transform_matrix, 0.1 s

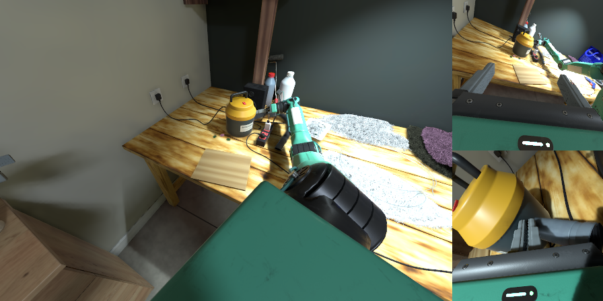R 549 -786 868, 80 50 -33, 29 -81 -52, 4. L 581 118 1104, 5 -99 -13, -96 -8 27, 110. Camera 111 -61 1347, 49 -52 -70, -72 -69 0
right matrix: 0.519 0.287 0.805 0.549 -0.322 -0.807 0.496 -0.786 0.792 -0.516 -0.326 0.868; gripper: 0.004
left matrix: 0.280 -0.959 0.046 0.581 -0.110 -0.079 -0.991 0.118 0.954 0.272 -0.128 1.104; gripper: 0.110

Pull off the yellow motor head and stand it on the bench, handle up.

right matrix: 0.519 0.286 0.806 0.551 -0.323 -0.807 0.494 -0.783 0.792 -0.517 -0.326 0.868; gripper: 0.013
left matrix: 0.279 -0.959 0.046 0.581 -0.109 -0.079 -0.991 0.118 0.954 0.271 -0.126 1.104
